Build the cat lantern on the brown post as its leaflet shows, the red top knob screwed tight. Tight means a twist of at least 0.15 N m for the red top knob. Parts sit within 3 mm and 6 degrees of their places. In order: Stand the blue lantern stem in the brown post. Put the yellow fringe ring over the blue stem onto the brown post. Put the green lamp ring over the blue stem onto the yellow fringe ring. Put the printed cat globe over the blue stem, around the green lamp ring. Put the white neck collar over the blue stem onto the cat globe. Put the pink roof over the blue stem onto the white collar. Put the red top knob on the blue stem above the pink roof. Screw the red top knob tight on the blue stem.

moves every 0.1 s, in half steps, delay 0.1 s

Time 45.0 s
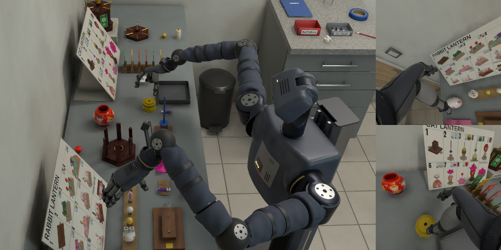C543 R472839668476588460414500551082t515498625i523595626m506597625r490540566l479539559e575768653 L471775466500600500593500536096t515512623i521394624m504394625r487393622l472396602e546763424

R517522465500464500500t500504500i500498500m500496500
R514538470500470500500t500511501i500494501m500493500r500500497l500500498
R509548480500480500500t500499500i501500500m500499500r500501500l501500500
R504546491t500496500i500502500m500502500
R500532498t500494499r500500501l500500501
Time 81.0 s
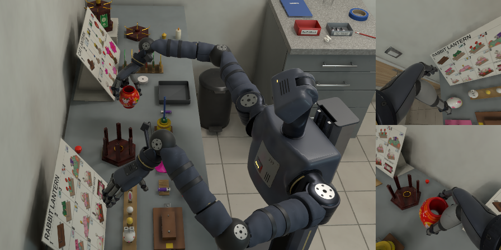C543 R457817633511593466405500468081t514496625i524592627m506591625r490541557l478541552e552773650 L471775465500600500593500536096t515512623i521394624m504394625r487393622l472396602e546763424

R578436503498494500500t500518502r500501499l500501499
R578434501498492500500
R574438500499492498500
R568444501499494498500
R555452502498496500500
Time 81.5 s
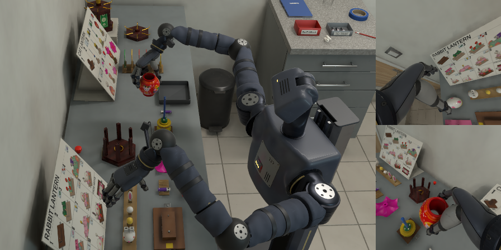C543 R478799633513594467407500463081t514496625i524592627m506591625r490542556l478542551e570768653 L471775466500600500593500536096t515512623i521394624m504394625r487393622l472396602e546763424

R543462503500496500500
R527478501
R510492501
hold
hold
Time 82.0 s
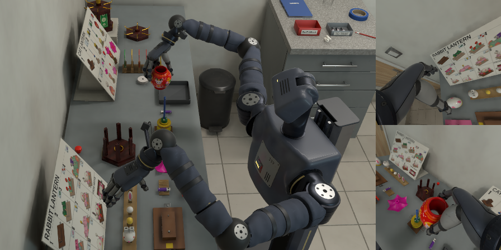C543 R488791634514594467408500461081t514496625i524592627m506591625r490542556l478542551e578766653 L471775465500600500593500536096t515512623i521394624m504394625r487393622l472396602e546763424

hold
hold
Rt501518502i499494500r500501500
hold
hold
R501498494
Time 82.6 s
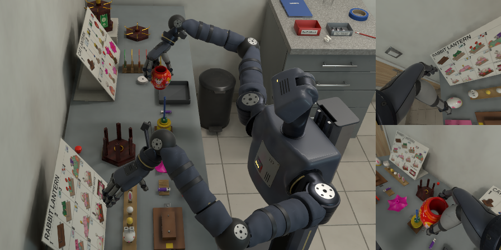C543 R487791634514593467408500460081t515496625i524592626m506591625r490543556l478542551e578766653 L471775466500600500593500536096t515512623i521394624m504394625r487393622l472396602e546763424

R510498476499500498500
R520500454495500497500
R526508438495500497500
R526518437495500497500
R517544459
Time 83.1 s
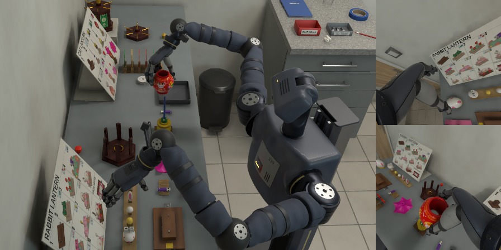C543 R491792625516592465408501460081t515496625i524592626m506591625r490543556l478542551e581766653 L471775466500600500593500536096t515512623i521394624m504394625r487393622l472396602e546763424

R506570485
R500584500
R500584502
R502582500
R500578498
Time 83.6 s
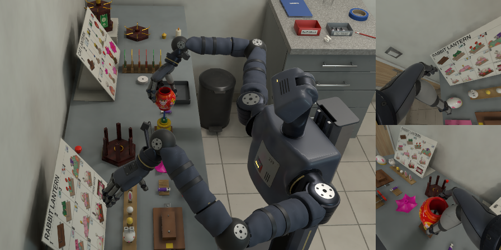C543 R493810620517591463408501460081t515496625i524592626m506591625r490543556l478542551e585767652 L471775466500600500593500536096t515512623i521394624m504394625r487393622l472396602e546763424

R500566500
R500554500
R502538500
R502524500
R500516500
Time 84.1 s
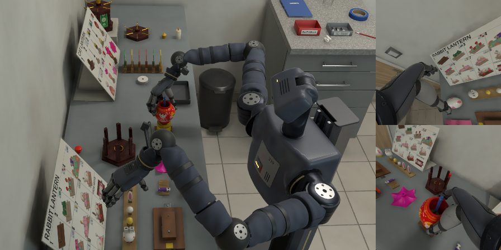C543 R493827620517591463408501460081t515496625i524592626m506591625r490543556l478542551e584770653 L471775466500600500593500536096t515512623i521394624m504394625r487393622l472396602e546763424

R500512500
hold
R500502500
hold
hold
Rt500508502i499497501m500494500
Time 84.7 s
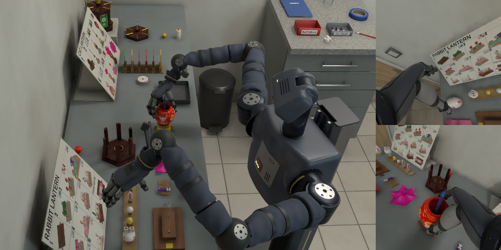C543 R493830620517592464408501460081t515496625i524592626m506591625r490543556l478542551e583770653 L471775465500600500593500536096t515512623i521394624m504394625r487393622l472396602e546763424

Rt499500500i500499500m500499500
Rt500499500i500502500m500502500
Rt500498500i500503500m500503500
Rt500497499i500504500m500504500
Rt500496499i500506500m500511500r500499502l500499501
Rt500496499i500507499m500512500r500500504l501498505
Ri500507498r500499504l500499503
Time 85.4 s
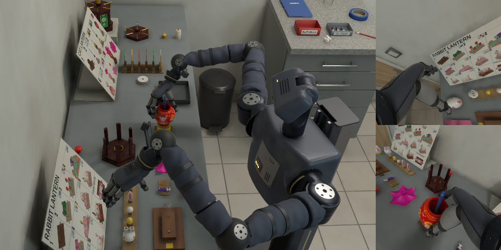C543 R493830620517592464408501460092t515491624i524598626m506598626r490543556l478542551e583770653 L471775466500600500593500536096t515512623i521394624m504394625r487393622l472396602e546763424

R500498500r500497504l501498504
Rt500499500r500498504l501498503
Ri500504499r500498504
R500498500r500500502l500500502
R500496500r500500502
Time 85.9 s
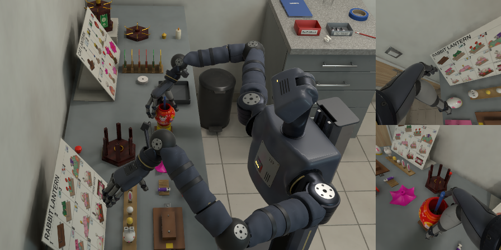C543 R493829620517592464408501460096t515488623i524602626m506606625r490540563l479538557e583770653 L471775466500600500593500536096t515512623i521394624m504394625r487393622l472396602e546763424

R500494498l500500501
R500482498r500500502l500500501
R502464500
R499448510500502498500
R493438527504508501500
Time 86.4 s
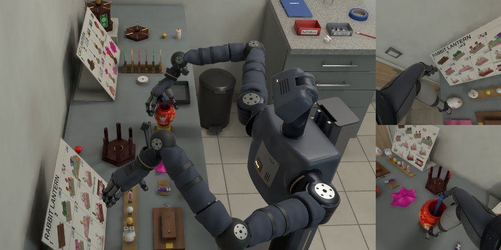C543 R493825620517592464408501460096t515488623i524605625m506606625r490540566l478539559e584769653 L471775466500600500593500536096t515512623i521394624m504394625r487393622l472396602e546763424

R484454554506516501500
R476490578510524502500
R470514594511528505500
R469520599512528503500
R470518602512528503500
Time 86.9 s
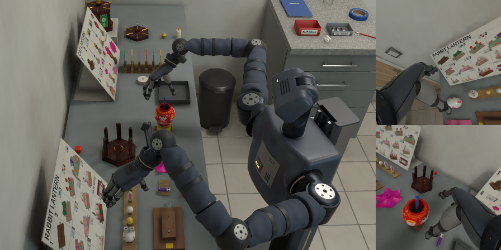C543 R488818636509594468403501476096t515488623i524605625m506606625r490540566l478539559e585767652 L471775465500600500593500536096t515512623i521394624m504394625r487393622l472396602e546763424

R470512602514530503500
R471506600514530502500
R469502599514530502500
R468504601515530500500
R468508601515530500500
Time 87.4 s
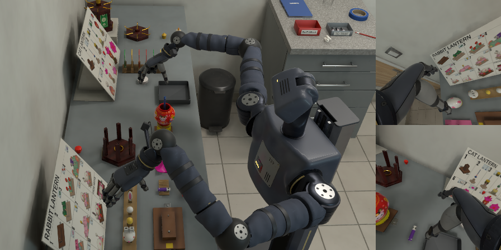C543 R479821664500597477400501504096t515488623i524605625m506606625r490540566l478539559e578767653 L471775465500600500593500536096t515512623i521394624m504394625r487393622l472396602e546763424

R467520597513532499500
R468532593515532498500
R471546590515532498500
R472558586513530497500
R474562578513528497500
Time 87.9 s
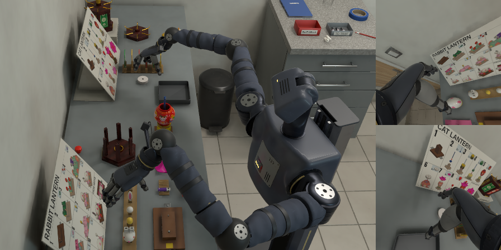C543 R471828691497599489405501533096t515488623i524605625m506606625r490540566l478539559e565769652 L471775465500600500593500536096t515512623i521394624m504394625r487393622l472396602e546763424

R476562570514528495500
R479552559512524495500
R482540545509518496500
R488526530507510498500
R495512513
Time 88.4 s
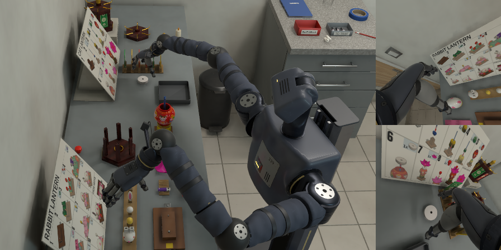C543 R465842709500600498415501553096t515488623i524605625m506606625r490540566l478539559e546777648 L471775466500600500593500536096t515512623i521394624m504394625r487393622l472396602e546763424

R500502502502502500500
hold
hold
hold
hold
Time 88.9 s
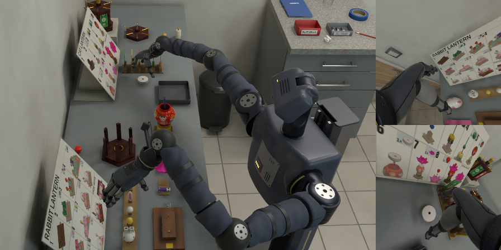C543 R464844711500600500417500555096t515488623i524605625m506606625r490540566l478539559e544779647 L471775465500600500593500536096t515512623i521394624m504394625r487393622l472396602e546763424

R500518500t500508501i500491501m500492500
R500536500t500511501i500488501m500488500
R500546500t500513501i500488500m500488500
R500544500t500505500i500498499m500495500
R500534500t500504500i500498500m500495500
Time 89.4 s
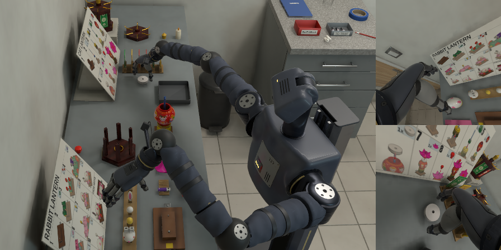C543 R464851711500600500416500555077t515501625i524591626m506594625r490540566l478539559e541781646 L471775466500600500593500536096t515512623i521394624m504394625r487393622l472396602e546763424

R502524500t500505500i500498500m500497500r500500499
R502512500t500502500i500498500r499500500
Rt500507500i500497500m500498500r500500499
Rt500499500i500501500m500499500r500501500
Ri500501500
Ri500501500r500500501
